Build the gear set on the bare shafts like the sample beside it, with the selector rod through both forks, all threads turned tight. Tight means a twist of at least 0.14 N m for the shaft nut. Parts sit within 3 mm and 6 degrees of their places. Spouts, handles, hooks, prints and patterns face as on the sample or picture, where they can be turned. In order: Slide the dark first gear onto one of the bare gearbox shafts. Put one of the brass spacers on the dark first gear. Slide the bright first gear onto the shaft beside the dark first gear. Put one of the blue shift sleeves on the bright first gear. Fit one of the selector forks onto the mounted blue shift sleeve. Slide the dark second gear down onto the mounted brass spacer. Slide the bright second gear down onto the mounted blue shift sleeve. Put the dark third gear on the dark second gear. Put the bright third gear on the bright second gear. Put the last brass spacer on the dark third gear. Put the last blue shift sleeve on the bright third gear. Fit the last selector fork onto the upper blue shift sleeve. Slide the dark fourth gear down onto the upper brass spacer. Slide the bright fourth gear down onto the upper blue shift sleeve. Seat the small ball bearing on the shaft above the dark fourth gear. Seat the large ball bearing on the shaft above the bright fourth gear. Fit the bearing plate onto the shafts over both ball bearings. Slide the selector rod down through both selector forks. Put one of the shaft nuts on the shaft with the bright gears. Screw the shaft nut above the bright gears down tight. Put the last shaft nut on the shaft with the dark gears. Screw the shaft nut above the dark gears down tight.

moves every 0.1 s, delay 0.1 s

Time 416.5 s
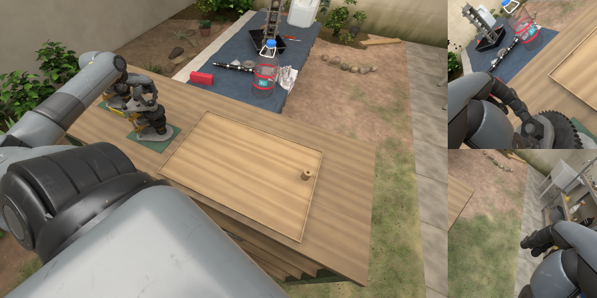C554 R642598245499600500568501573096t517487622i529606623m506607625r482607621e585501164 L425627404501600501439501421011t519473623i525437624m506455563r486457557e399578297 E543554

Lt500501500i500498500
L500497500
L500489500t500502499i500497500
L500482499500499500500t499503499i500495500m500501503r500501503
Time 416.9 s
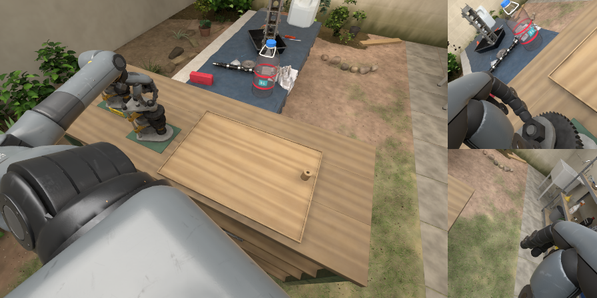C554 R642598245499600500568501573096t517487622i529606623m506607625r482607621e585501164 L425626404501600501438502422015t520477624i525435624m506455563r486457557e399578297 E543554

L497479492500496500500t498508500i501489501m500501507r500501505
R500500500 L493479484500492500500t498512501i502485501m500502507r500501505
L489487478499487500500t498512500i501485500m500500507r500501505
L488495475499484500500t499508500i501492500m500500505r500501505
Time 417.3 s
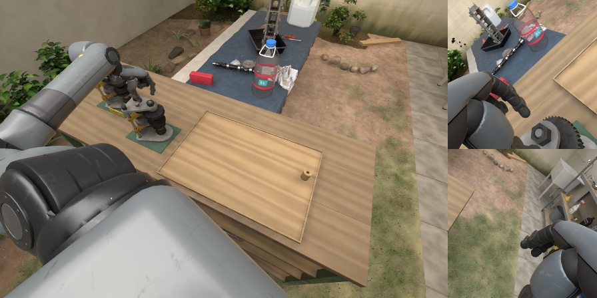C554 R642598245499600499568501573096t517487622i529606623m506607625r482607621e585501163 L423617399501600501445502416030t518486624i526422625m506457570r487458562e395575289 E543554

L489499474500484500500r500501504
L490500474500484500500m500500502
L490500475500483500500
L490500475500483500500e503511471
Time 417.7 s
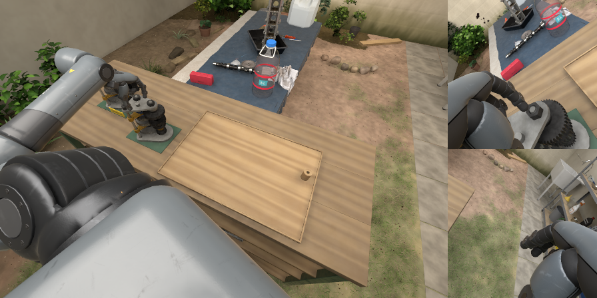C554 R642598245499600500568501573096t517487622i529606623m506607625r482607621e585501164 L419616389501600501465501406039t517492623i527416625m506456574r487459566e393577278 E543554

L490500474500483500500e508519472
L489500474500484500500e513524473
L489500475499484500500e515523476
L490500475499483501500e513516476
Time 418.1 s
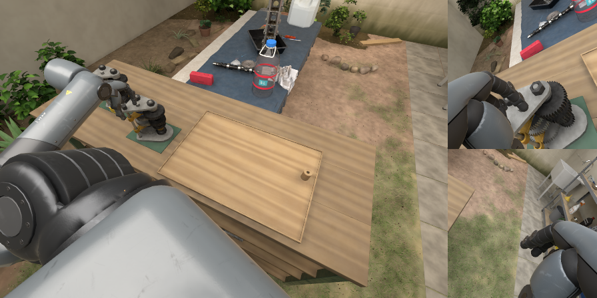C554 R642598245499600500568501573096t517487622i529606623m506607625r482607621e585501164 L414616376501600502494502400039t517492623i527416625m506456575r487459566e398587262 E543554

L490500475500483501500e511510476
L490500475500484500500e514513478
L490501475499484500500e518518481
L490502477499485500500e516514483
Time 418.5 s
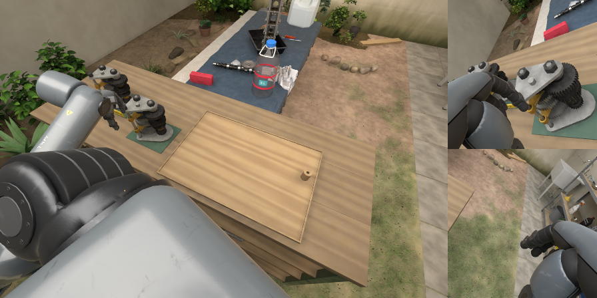C554 R642598245499600500568501573096t517487622i529606623m506607625r482607621e585501163 L409616366500600502517502401039t517492623i527416625m506456575r487459566e402591254 E543554

L492503481499489500500e511506484
L494503486499494500500
L497502493
hold
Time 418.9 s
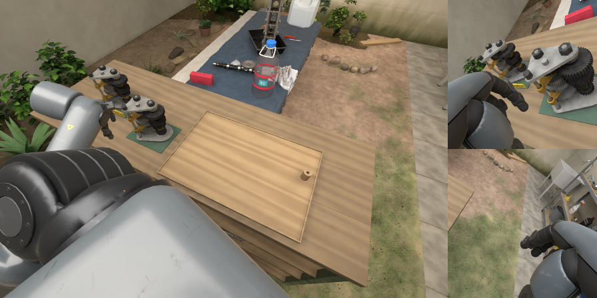C554 R642598245499600500568501573096t517487622i529606623m506607625r482607621e585501163 L406617358500600502534502406039t517492623i527416625m506456575r487459566e408595247 E543554

R500500500 L500500500500500500500
hold
hold
hold
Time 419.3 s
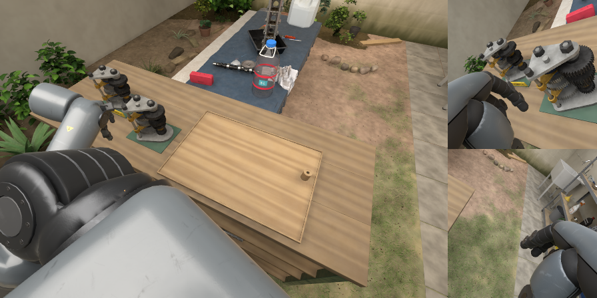C554 R642598245499600500568501573096t517487622i529606623m506607625r482607621e585501163 L405617357500600502534502406039t517492623i527416625m506456575r487459566e408595246 E543554

hold
hold
hold
hold
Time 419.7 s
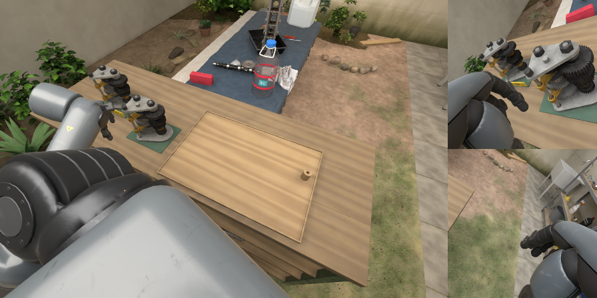C554 R642598245499600500568501573096t517487622i529606623m506607625r482607621e585501163 L406617357500600502534502406039t517492623i527416625m506456575r487459566e408595247 E543554

done
